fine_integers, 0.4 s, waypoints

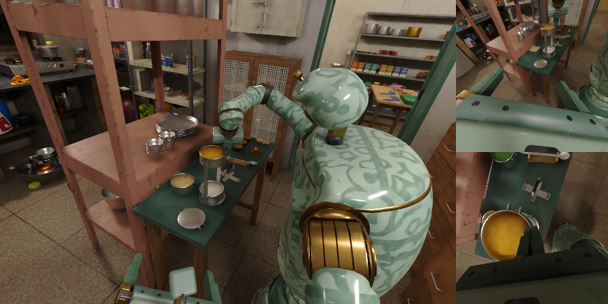R 426 -211 244, 13 -35 -93, -94 -33 -1, 4. L 337 353 339, 45 -80 -39, -87 -31 -38, 110. Base. Camera 212 531 689, 23 -83 -50, -95 -30 6
42590,-21124,24443,23616,-16723,4599,363,33672,35283,33927,17421,-15981,14912,11000,0,0,0

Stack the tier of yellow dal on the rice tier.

42424,-20993,15017,23629,-16744,4613,0,33712,35297,33905,17427,-15982,14910,11000,-7,-15,-2
